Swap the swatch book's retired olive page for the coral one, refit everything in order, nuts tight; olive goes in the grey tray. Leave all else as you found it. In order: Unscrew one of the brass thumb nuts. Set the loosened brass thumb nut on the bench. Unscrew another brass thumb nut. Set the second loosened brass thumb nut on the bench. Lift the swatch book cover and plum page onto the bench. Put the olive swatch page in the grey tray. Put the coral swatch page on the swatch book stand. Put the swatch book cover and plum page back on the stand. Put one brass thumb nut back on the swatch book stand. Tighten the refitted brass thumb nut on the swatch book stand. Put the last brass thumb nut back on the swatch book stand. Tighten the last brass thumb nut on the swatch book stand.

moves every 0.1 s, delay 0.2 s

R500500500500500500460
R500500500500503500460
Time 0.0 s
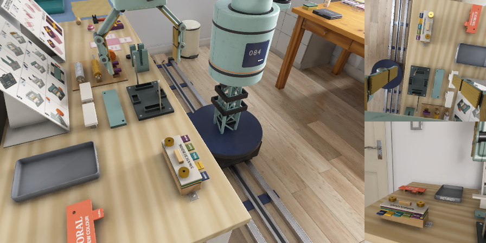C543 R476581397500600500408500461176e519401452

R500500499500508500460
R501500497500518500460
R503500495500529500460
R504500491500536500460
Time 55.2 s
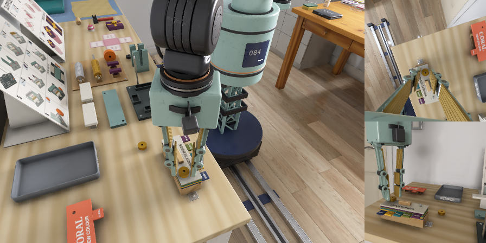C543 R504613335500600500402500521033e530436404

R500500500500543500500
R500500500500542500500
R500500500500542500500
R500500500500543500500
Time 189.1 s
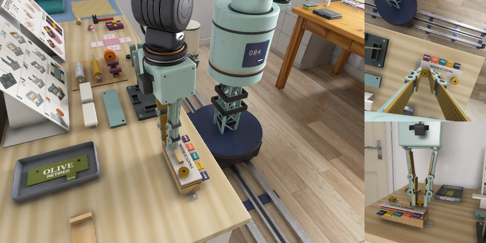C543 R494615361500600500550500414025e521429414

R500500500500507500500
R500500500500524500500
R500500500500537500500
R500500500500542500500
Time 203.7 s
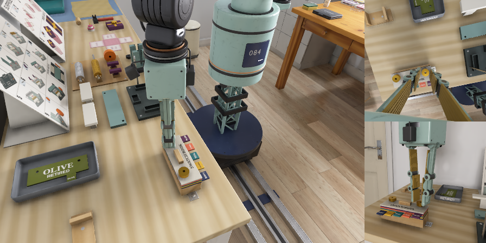C543 R494613360500600500481500598033e521428415

R500500500500457500500
R500500500500458500500
R500500500500458500500
R500499500500457500500
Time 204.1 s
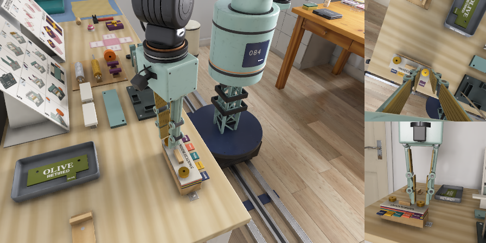C543 R494613360500600500427500569033e521428415

R500500500500457500500
R500500500500458500500
R500500500500458500500
R500500500500457500500
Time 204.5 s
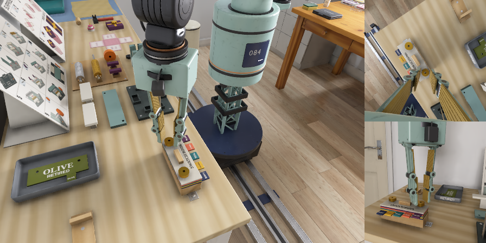C543 R494613360500600500401500514033e521428415

R500500500500457500500
R500500500500457500500
R500500500500458500500
R500500500500458500500
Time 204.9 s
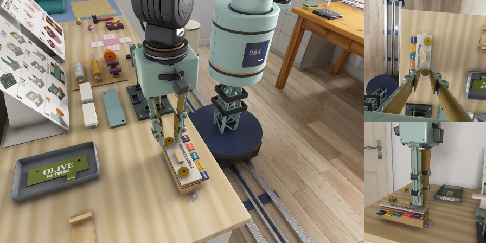C543 R494613360500600500411500454033e521428415

R500500500500457500500
R500500500500457500500
R500500500500457500500
R500500500500457500500
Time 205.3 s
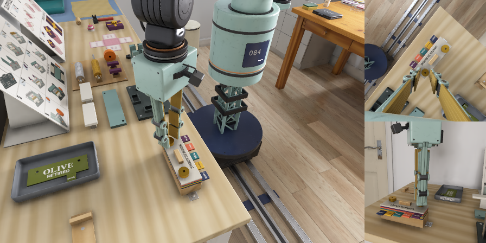C543 R494613360500600500454500411033e521428415

R500500500500457500500
R500500500500458500500
R500502500500462500500
R500506500500470500500
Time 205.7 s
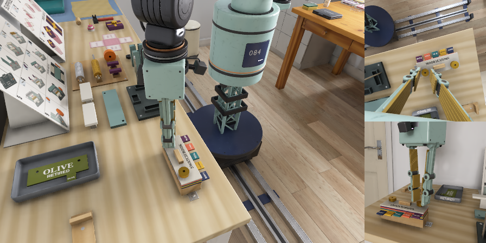C543 R494613360500600500515500401033e521428415

R500508500500480500500
hold
hold
hold
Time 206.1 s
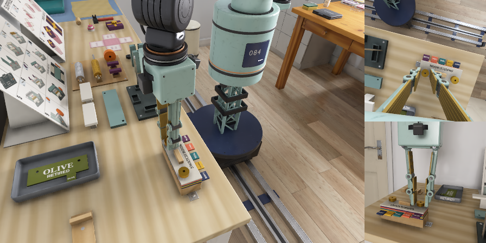C543 R494616360500600500551500414033e521429414

R500500500500500500483
hold
hold
hold
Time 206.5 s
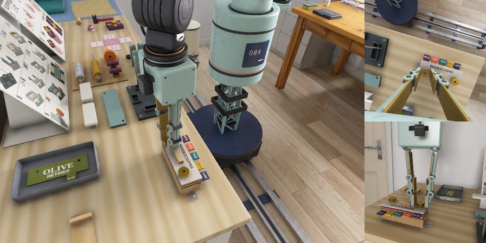C543 R494615360500600500551500414029e521429414

hold
hold
R500500500500508500500
R500500500500524500500
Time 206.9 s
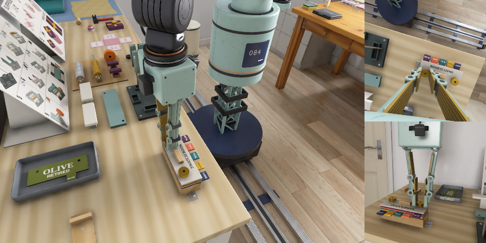C543 R494616361500600500551500414025e521429414

R500500500500537500500
R500500500500542500500
R500500500500542500500
R500500500500542500500
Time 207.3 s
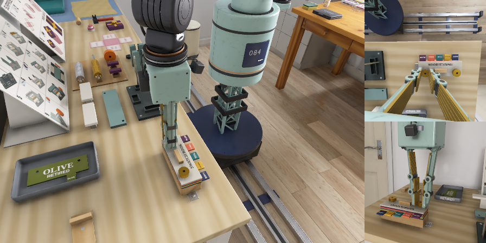C543 R494616361500600500509500400025e520429414

R500501500500542500500
R500500500500542500500
R500500500500542500500
R500500500500542500500
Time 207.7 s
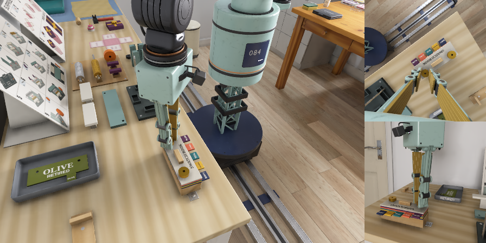C543 R494616360500600500450500413025e520429414

R500501500500542500500
R500500500500542500500
R500500500500542500500
R500500500500543500500
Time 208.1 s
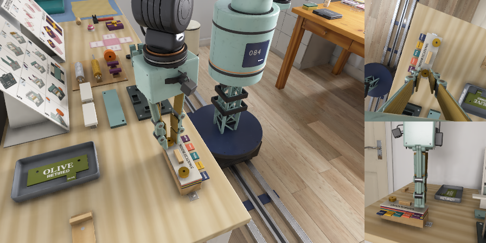C543 R494616360500600500410500457025e520429414

R500501500500543500500
R500500500500542500500
R500500500500542500500
R500500500500542500500
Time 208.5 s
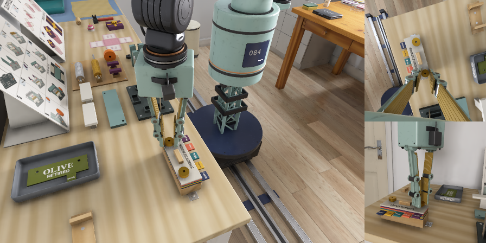C543 R494616360500600500401500517025e520429414

R500500500500542500500
R501500500500542500500
R501500500500542500500
R501500500500542500500
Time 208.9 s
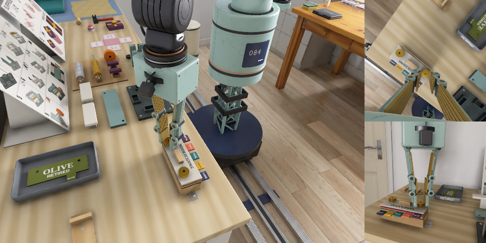C543 R494616360500600500429500571025e520429414

R500500500500542500500
R500500500500542500500
R501500500500542500500
R501500500500542500500
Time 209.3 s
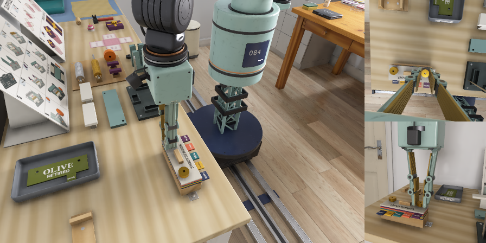C543 R494616361500600500482500598025e520429414

R501500500500542500500
R501500500500542500500
R501500500500542500500
R501500500500542500500
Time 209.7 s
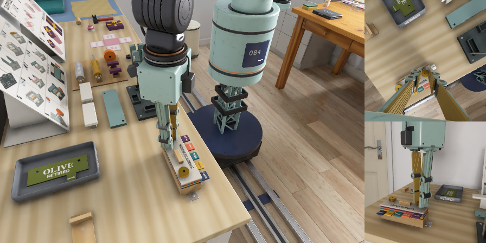C543 R494616361500600500542500591025e521429414

R501500500500542500500
R501500500500542500500
R501500500500542500500
R501500500500542500500
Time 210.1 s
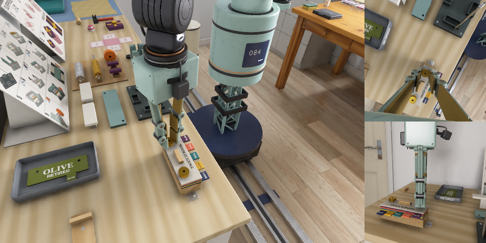C543 R494616361500600500586500551025e521429414

R500500499500537500500
R500500499500531500500
R500500499499525500500
R501500500499518500500
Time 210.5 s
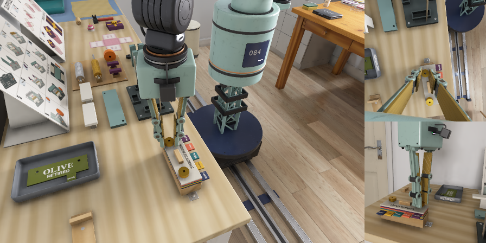C543 R494616361500600501600500500025e521430414

R500501500500511500500
hold
hold
R501500500499501500510
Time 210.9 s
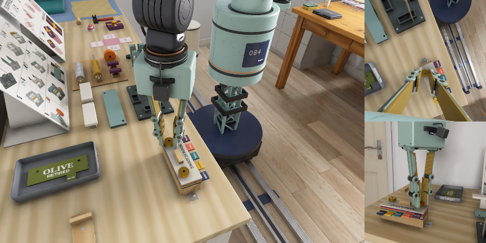C543 R494616361500600501599500483025e520430414

R501500500499501500508
hold
R500500500
hold
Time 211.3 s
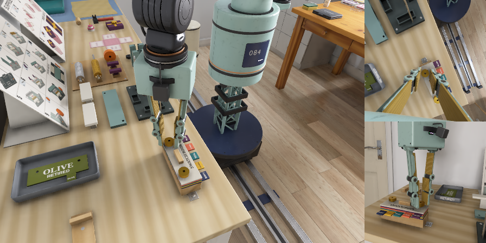C543 R494616361500600500598500483035e521429414

R500497500
R500492500500500500540
R500478500500500500540
R500463500500500500540
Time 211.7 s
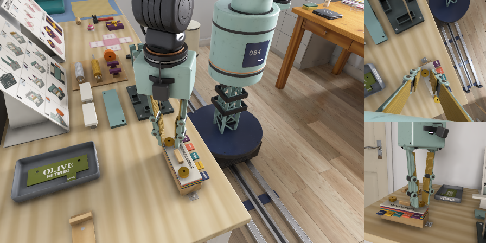C543 R494614361500600500598500482033e521428415

R500451500500500500540
R500446500501500500540
R500451500501500500534
R500458500
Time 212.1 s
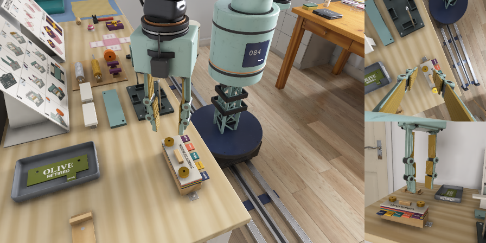C543 R494596361500600499598500482070e526417424

R499473500501500499500
R499485499
R500496499
hold
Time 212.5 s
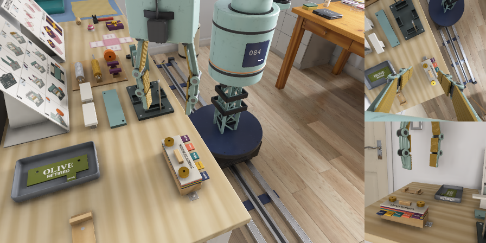C543 R494584361500600499598500482090e529411431

R500500500
hold
R500500500500500500460
R501502496500496500460
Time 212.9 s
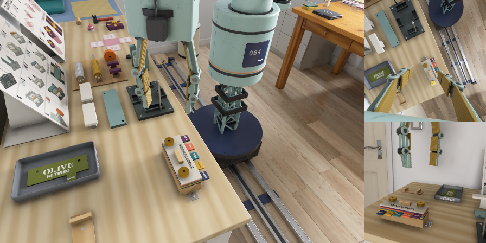C543 R494583360500600500598500482090e529411431

R504505491500490500460
R509514476500478500500
R515523460500466500500
R519532450500459500500
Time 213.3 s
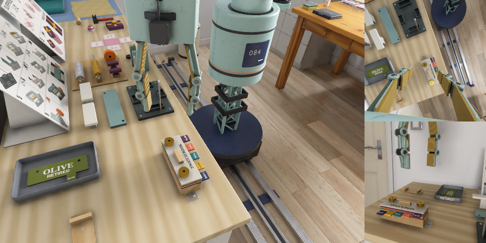C543 R496585356500600500600500498090e529413427

R520535450499459500500
R515534462497467500460
R509532477497479500466
R504527491497490500500
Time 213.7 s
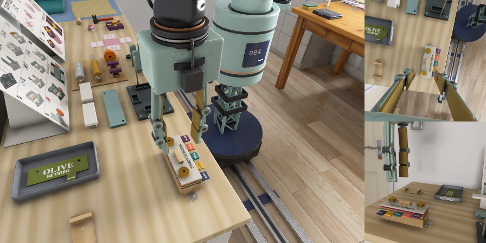C543 R504599337500600503586498551053e532428410

R501522497
R500516500
R500510501
R500506501
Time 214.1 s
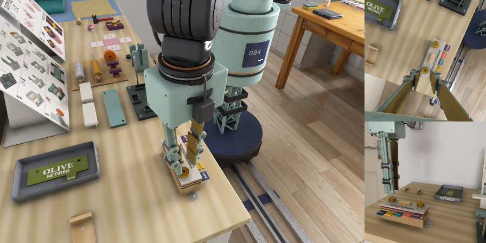C543 R504609335500600501581499558033e531434405

R500503500
hold
hold
hold
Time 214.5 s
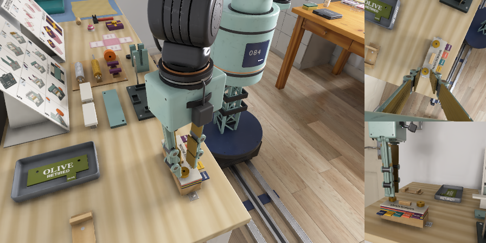C543 R504610335500600500581500558033e530435405

R500504500
R500508500
R500512500
R500512500
R500509500
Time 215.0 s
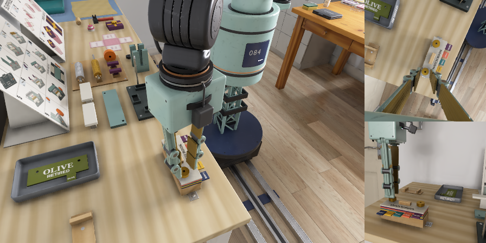C543 R504613335500600500581499558033e530436404

R500505500
hold
R500500500500500500483
hold
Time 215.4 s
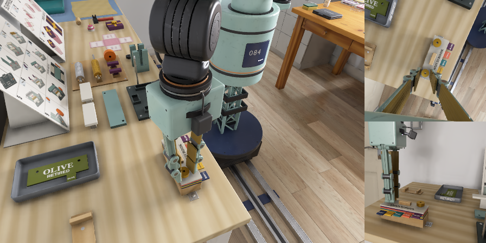C543 R504616335500600500581500558033e530438403

hold
hold
hold
hold
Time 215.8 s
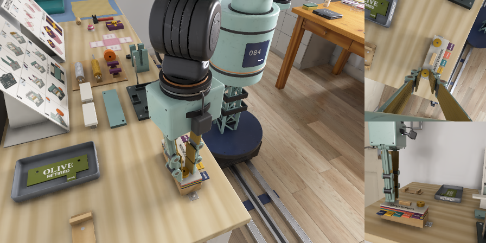C543 R504616335500600500581499558026e530438403

R500500500500503500500
R500500500500517500500
R500500500500529500500
R500500500500523500500
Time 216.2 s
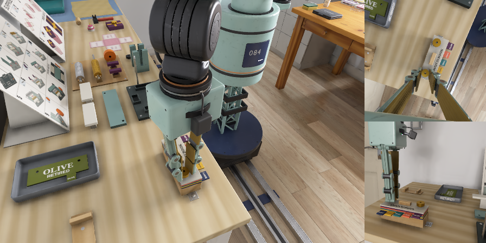C543 R504616335500600500587500550025e530438403

hold
hold
hold
R500500500500502500510
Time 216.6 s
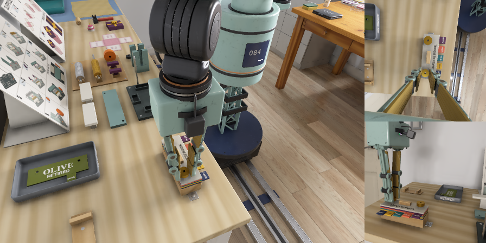C543 R504616335500600500595500532025e530438403

R500500500500501500508
hold
R500500500500501500500
hold
hold
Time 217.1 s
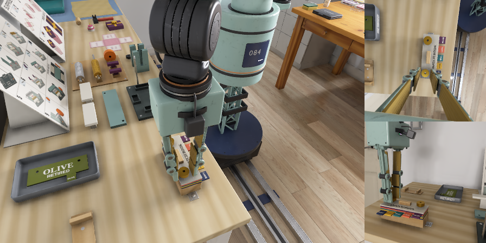C543 R504616335500600500595500532033e530438403

R500498500
R500494500
R500483500500500500540
R500468500500500500540
R500453500500500500540
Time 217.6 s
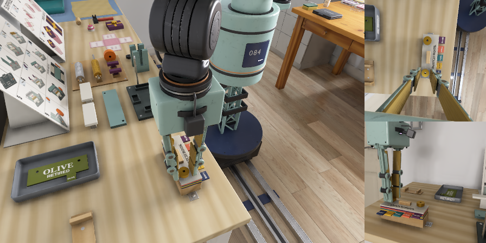C543 R504614335500600500595500531033e530436404

R500446500500500500540
R500449500501500500535
R500456500
R500468500
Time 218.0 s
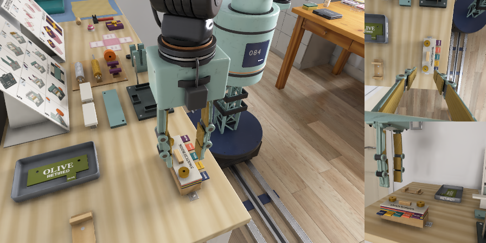C543 R504595335500600499595501531074e534424413

R500482500
R500493500
R500499499
hold
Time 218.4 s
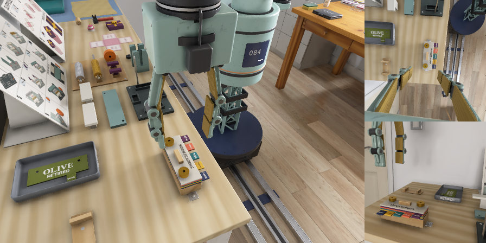C543 R504583335500600500595500531089e535420417

hold
hold
hold
hold
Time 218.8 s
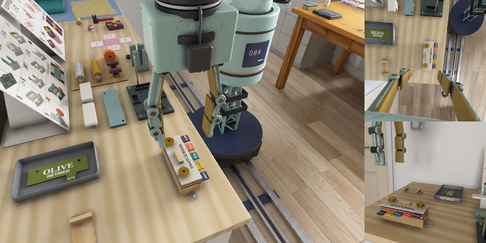C543 R504583335500600500595500531090e535420417

hold
hold
hold
hold
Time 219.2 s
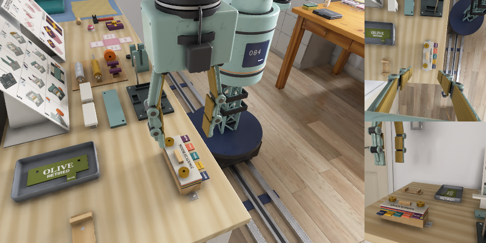C543 R504583335500600500595500531090e535420417

hold
hold
hold
hold
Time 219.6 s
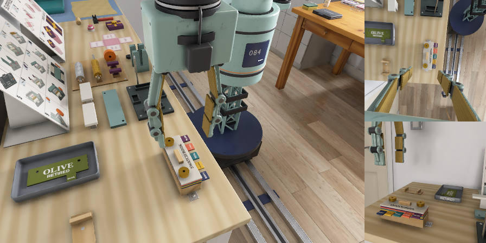C543 R504583335500600500595500531090e535420417

done
